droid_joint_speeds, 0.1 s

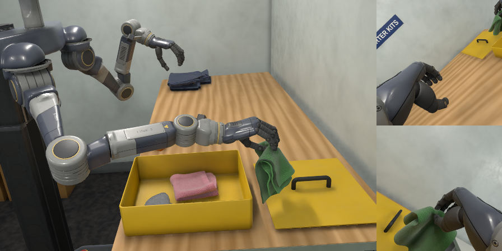R joints 51 65 -83 74 -4 -22 70, 735 -290 209, 69 1 -72, 72 1 69, 9, tips 14 38 122, 21 61 125, 5 63 124, -13 58 122, -28 60 110. L joints 61 53 -29 123 60 -100 5, 449 285 330, 33 -8 -94, -91 24 -34, 46, tips 15 -16 124, 21 -77 126, 4 -78 126, -13 -78 121, -28 -80 109. Torso joints 587. Base. Camera 561 -1159 639, -5 93 -38, 100 2 -8

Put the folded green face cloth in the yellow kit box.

[0.17, -0.15, -0.11, 0.19, -0.27, -0.03, 0.16, 1.00, 0.000, 0.000, 0.000, 0.000, 0.000, 0.000, 0.000, 0.000, 0.000, 0.000, 0.000, 0.000, 0.000, 0.000, 0.000, 0.00, 0.00, 0.00, 0.00, 0.00, 0.00, 0.00, 0.52, 0.000, 0.000, 0.000, 0.000, 0.000, 0.000, 0.000, 0.000, 0.000, 0.000, 0.000, 0.000, 0.000, 0.000, 0.000, 0.001, 0.000, 0.000, 0.00]
